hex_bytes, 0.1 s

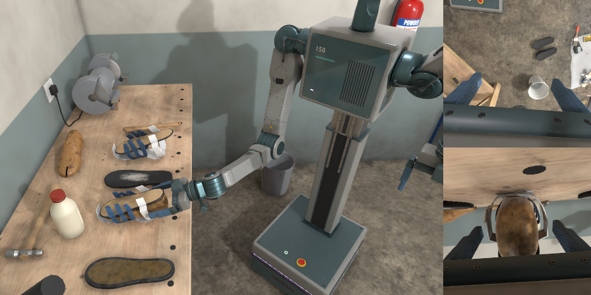R -225 792 743, -95 30 -7, 7 0 -100, 110. L 486 544 524, 0 100 0, 75 0 -66, 110. Camera 856, 0 61 80, 100 0 0

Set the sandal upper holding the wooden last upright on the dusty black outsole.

802802839800800800000800800800800800800000
